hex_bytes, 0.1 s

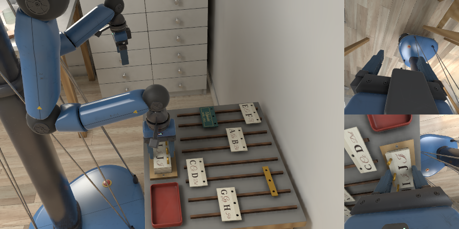R -77 833 762, 0 100 0, -100 0 -7, 54. L -249 789 1281, 0 100 0, 29 0 -96, 94. Base. Camera 880, -3 66 75, 100 5 0

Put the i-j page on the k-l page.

800800800800800800481800800800800800800000800800800
